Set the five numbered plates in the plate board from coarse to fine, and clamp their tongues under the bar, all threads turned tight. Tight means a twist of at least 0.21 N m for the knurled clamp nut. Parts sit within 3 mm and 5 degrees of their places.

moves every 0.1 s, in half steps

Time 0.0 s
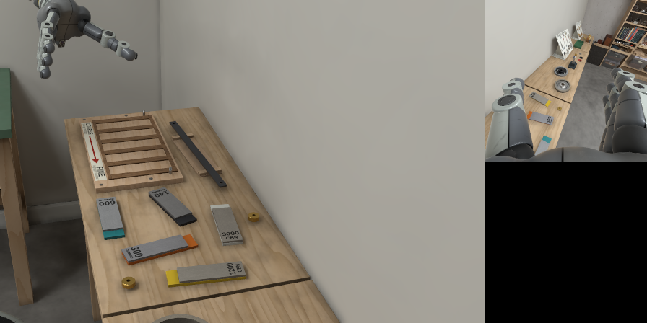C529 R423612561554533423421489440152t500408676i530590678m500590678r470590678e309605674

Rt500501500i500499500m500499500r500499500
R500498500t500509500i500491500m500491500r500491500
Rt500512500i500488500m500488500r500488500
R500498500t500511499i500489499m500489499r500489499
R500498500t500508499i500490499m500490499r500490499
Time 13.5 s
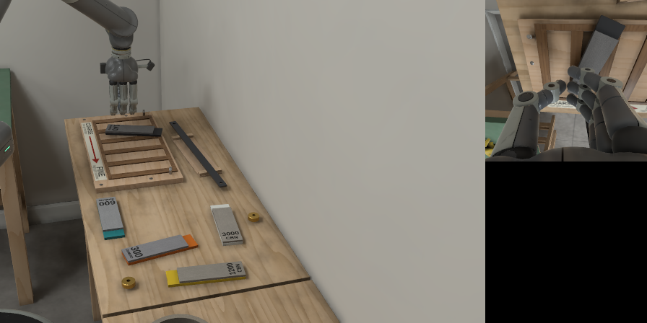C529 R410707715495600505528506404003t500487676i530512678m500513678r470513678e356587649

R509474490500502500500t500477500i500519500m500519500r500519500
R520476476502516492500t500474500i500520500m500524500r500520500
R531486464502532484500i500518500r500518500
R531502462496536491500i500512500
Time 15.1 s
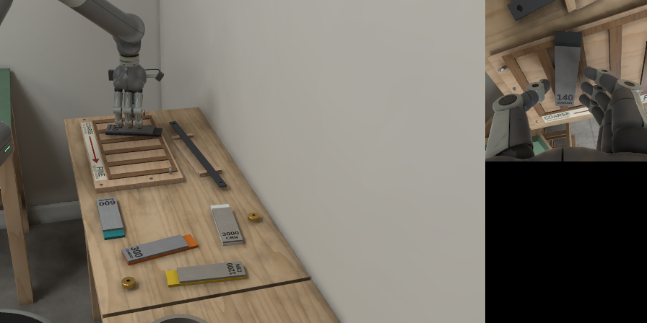C529 R419712705500600499499499400057t500459676i530539678m500539678r470539678e356588651

R500532500
R500530498
R500526498
R500518500
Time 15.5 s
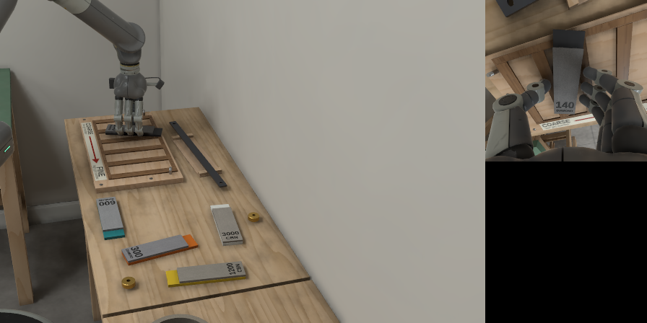C529 R419718704500600499499499400057t500459676i530539678m500539678r470539678e358591653

R500512500
R500506498
R500504498
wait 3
Rt500504500i500495500m500495500r500496500
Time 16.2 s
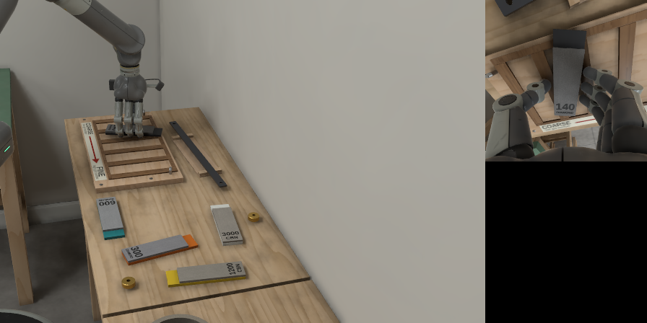C529 R419719705500600499499499400056t500459676i530539678m500539678r470539678e358592653

hold
Rr500495500
Rt500505500i500495500m500501500r500496500
Ri500501500m500501500r500496500
Rt500505500i500501500r500501500
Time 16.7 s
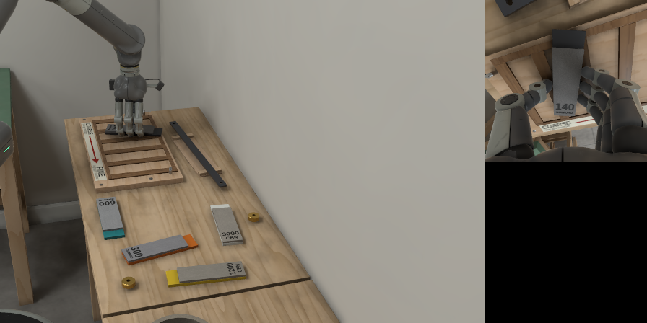C529 R419719705500600500499500400050t500462676i530535678m500536678r470535678e358591653

hold
Rt500505500
hold
Rt500501500
Rt500510497i500494499m500494499r500494499
R499504496t500521494i500488498m500489498r500488498
Rt500529490i500484497m500485497r500485497
hold
R500494498t500528490i500485497m500485497r500485497
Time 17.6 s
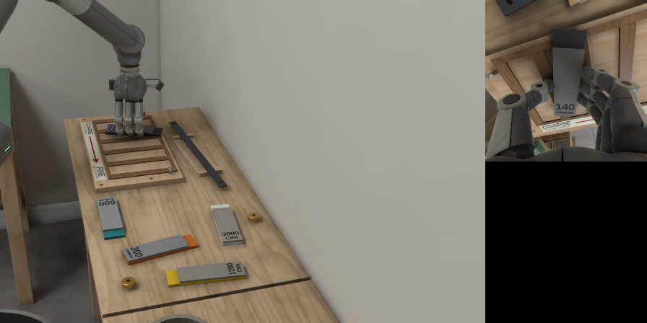C529 R419719705500600500499500400044t500466675i530534678m500534678r470534678e358591653

R499480498t500528490i500485496
R498458501505498495500i500484496r500484496
R493440504513492489500m500485496
R482434516518482484500
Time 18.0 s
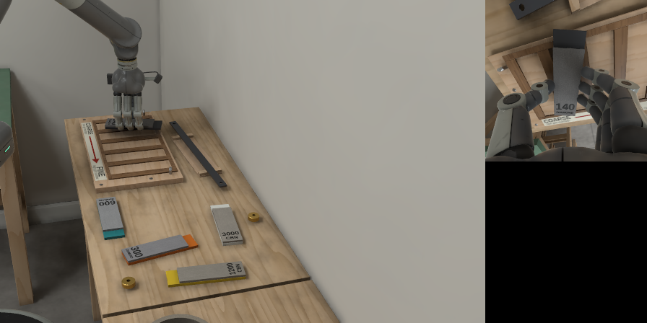C529 R418712705504600504502504400044t500467675i530534678m500534678r470534678e355586648

R467440535521472480500
R460466550512470493500
R460498556492472515500
R474528551480476524500
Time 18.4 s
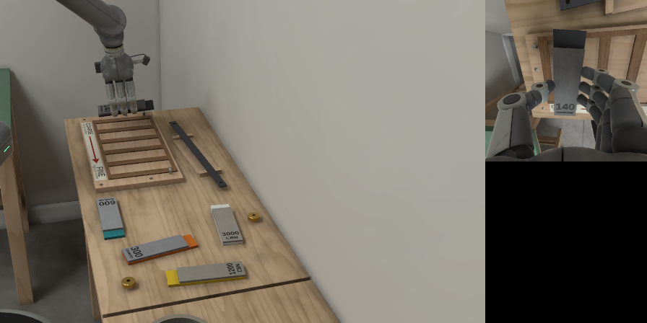C529 R410704715505599512524510403044t500467675i530534678m500534678r470534678e351582645

R486546534480482522500
R491544512489490514500
R495532503
R500518500
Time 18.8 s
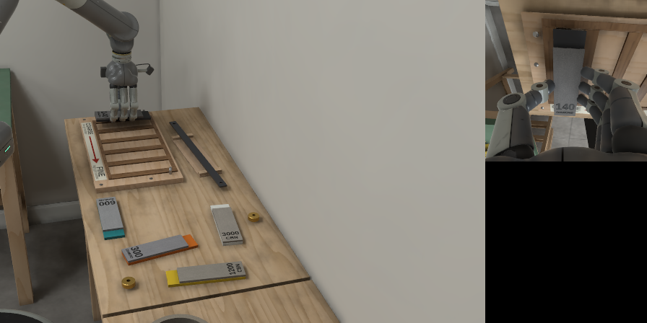C529 R408714720494600502531504405044t500467675i530534678m500534678r470534678e358593655

hold
R500498498
hold
hold
